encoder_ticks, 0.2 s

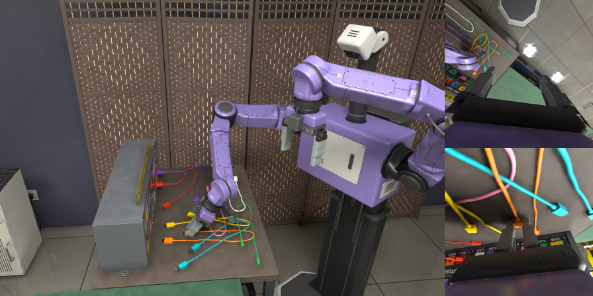R joints 99 37 59 99 -98 -84 131, 589 -221 21, 46 -31 -83, 56 83 0, 20. L joints 151 23 65 88 5 -120 96, 418 75 409, 0 0 -100, 0 100 0, 94. Torso joints 751. Camera 1051 575 821, -53 -71 -46, -81 59 1
3173,2472,2725,3178,931,1095,3544,20,3763,2313,2782,3052,2100,682,3145,94,751

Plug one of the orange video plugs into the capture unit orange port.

3173,2472,2725,3178,931,1095,3544,0,3763,2312,2782,3052,2100,682,3145,94,751
